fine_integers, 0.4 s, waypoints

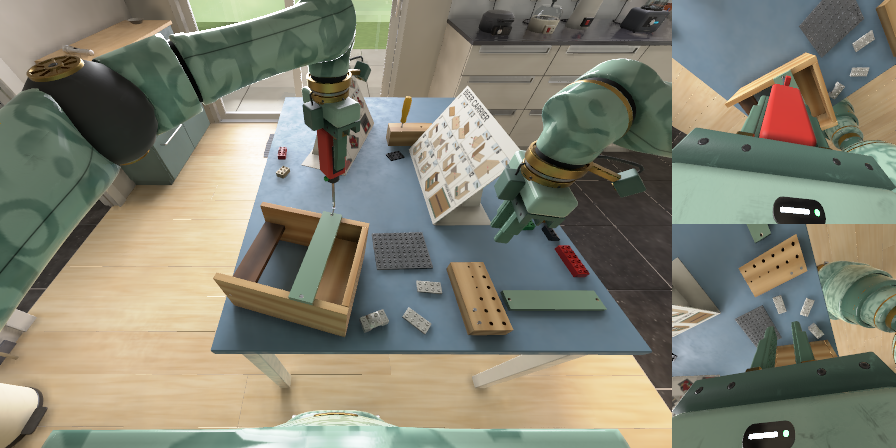R 399 -286 293, 0 0 -100, -98 19 0, 22. L 555 7 332, 1 -2 -100, -82 -57 0, 42. Base. Head 0 50. Camera 126 -1 632, 64 0 -77, 0 -100 0
39889,-28633,29323,19907,-24240,28,2236,55488,687,33169,27719,-14557,313,4177,0,0,0,-14,8737

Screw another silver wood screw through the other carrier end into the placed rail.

40058,-28567,29206,20008,-24190,117,2236,55688,887,31569,27886,-14637,121,3182,26,6,0,-20,8737
